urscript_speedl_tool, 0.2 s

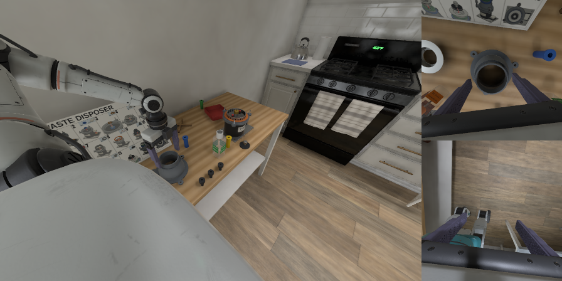R 315 208 -55, 0 100 0, 71 0 -71, 128. L -186 461 413, 0 100 0, 50 0 87, 106. Base. Head 45 42. Camera 563, 0 67 74, 100 0 0

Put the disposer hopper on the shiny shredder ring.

speedl(in_tool([0.000, 0.000, 0.000, 0.00, 0.00, 0.00]), a=5) # right
rq_move(0) # right
speedl(in_tool([0.000, 0.000, 0.066, 0.00, 0.00, 0.00]), a=5) # left
rq_move(45) # left
set_base([0.000, 0.000, 0.00])
set_head([0.00, 0.00])
